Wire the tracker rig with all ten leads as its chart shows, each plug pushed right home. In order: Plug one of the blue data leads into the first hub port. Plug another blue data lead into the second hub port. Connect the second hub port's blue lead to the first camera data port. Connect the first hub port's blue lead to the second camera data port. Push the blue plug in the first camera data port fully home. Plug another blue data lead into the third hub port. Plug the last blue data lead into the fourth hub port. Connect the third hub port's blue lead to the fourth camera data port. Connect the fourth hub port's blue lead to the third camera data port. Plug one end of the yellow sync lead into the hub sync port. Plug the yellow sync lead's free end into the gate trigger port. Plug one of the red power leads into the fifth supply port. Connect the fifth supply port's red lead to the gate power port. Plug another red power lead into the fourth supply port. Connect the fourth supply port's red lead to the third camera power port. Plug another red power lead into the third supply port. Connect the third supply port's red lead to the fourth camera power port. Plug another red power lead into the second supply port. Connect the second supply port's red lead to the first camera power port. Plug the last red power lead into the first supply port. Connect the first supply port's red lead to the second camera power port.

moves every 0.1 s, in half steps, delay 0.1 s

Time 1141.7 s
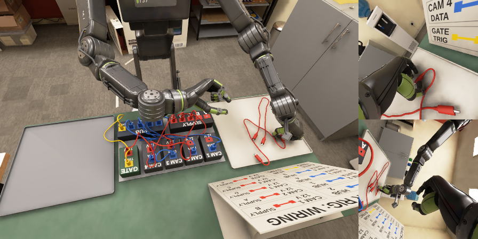C555 R539592331592531475532479592013t515527624i515567625m506543574r490541566l478539559e436583372 L618653335502600508402500521013t518473606i518433608m506456574r490460566l478461559e575585410

hold
hold
L498500504
L498502504i499499501
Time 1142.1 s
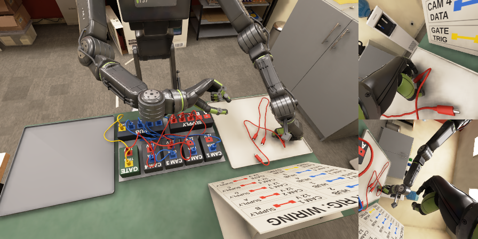C555 R539592331592531475532479592013t515527624i515567625m506543574r490541566l478539559e436583372 L618653335502600508402500521014t517474606i518434607m506456574r490460566l478461559e575585410

hold
Lt501499500
hold
hold
L498500504t500495500i500504501
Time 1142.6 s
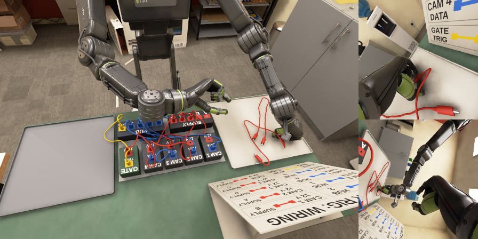C555 R539592331592531475532479592013t515527624i515567625m506543574r490541566l478539559e436583372 L618653335502600508402500521013t517473606i517434607m506456574r490460566l478461559e575585410

L498498504
hold
Lt500500501i500505500
Lt500503500
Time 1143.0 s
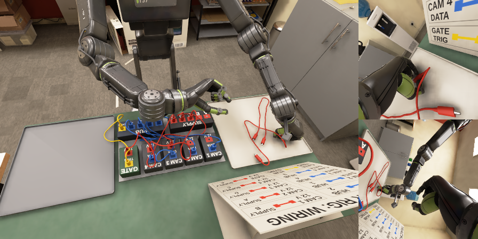C555 R539592331592531475532479592013t515527624i515567625m506543574r490541566l478539559e436583372 L618653335502600508402500521007t517469606i518436608m506457574r490460566l478461559e575585410

Li500505500
L495498503i500505501
hold
Li500505500
